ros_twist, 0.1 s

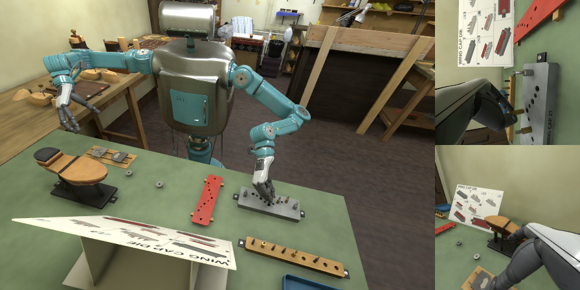R 492 -264 1045, -5 57 -82, 100 9 0, 96, tips 15 -12 123, 21 106 124, 4 106 125. L 534 442 915, 29 61 -74, -94 34 -9, 0, tips 15 -35 124, 16 -55 125, 6 -45 63. Base. Camera 953 332 1478, -73 -16 -66, -26 97 6

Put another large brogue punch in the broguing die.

right_twist: {linear: {x: 0.000, y: 0.000, z: 0.000}, angular: {x: 0.00, y: 0.00, z: 0.00}}
right_gripper: {position: 0.096}
right_thumb: {thumb_x: 0.000, thumb_y: 0.000, thumb_z: 0.000}
right_index: {index_x: 0.000, index_y: 0.000, index_z: 0.000}
right_middle: {middle_x: 0.000, middle_y: 0.000, middle_z: 0.000}
left_twist: {linear: {x: -0.007, y: -0.008, z: -0.019}, angular: {x: 0.00, y: 0.00, z: 0.00}}
left_gripper: {position: 0.000}
left_thumb: {thumb_x: 0.000, thumb_y: 0.000, thumb_z: 0.000}
left_index: {index_x: 0.000, index_y: 0.000, index_z: 0.000}
left_middle: {middle_x: 0.000, middle_y: 0.000, middle_z: 0.000}
cmd_vel: {linear: {x: 0.000, y: 0.000}, angular: {z: 0.00}}
